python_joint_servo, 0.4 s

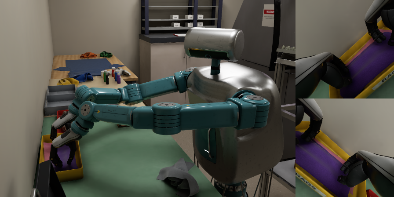R joints 87 16 -57 62 40 -74 38, 732 -136 40, 1 3 -100, 100 -1 1, 16, tips 15 32 124, 21 62 125, 4 62 126. L joints 106 3 -98 48 68 -59 55, 730 25 41, 2 -3 -100, -100 1 -2, 15, tips 15 -32 124, 21 -62 125, 4 -62 125. Torso joints 191. Base. Camera 701 1020 589, -27 -91 -31, -96 28 0
right.servo_j([1.510, 0.280, -1.002, 1.075, 0.700, -1.284, 0.668])
right.gripper.move(0.016)
right.move_thumb(0.015, 0.032, 0.124)
right.move_index(0.021, 0.062, 0.125)
right.move_middle(0.004, 0.062, 0.126)
left.servo_j([1.842, 0.045, -1.712, 0.845, 1.180, -1.028, 0.962])
left.gripper.move(0.015)
left.move_thumb(0.015, -0.032, 0.124)
left.move_index(0.021, -0.062, 0.125)
left.move_middle(0.004, -0.062, 0.125)
torso.move(0.191)
base.move(0.000, 0.000, 0.000)

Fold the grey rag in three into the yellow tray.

right.servo_j([1.499, 0.280, -1.003, 1.075, 0.693, -1.273, 0.671])
right.move_thumb(0.015, 0.031, 0.124)
right.move_index(0.021, 0.063, 0.125)
right.move_middle(0.004, 0.062, 0.125)
left.servo_j([1.831, 0.046, -1.715, 0.846, 1.170, -1.020, 0.969])
left.move_middle(0.004, -0.061, 0.125)
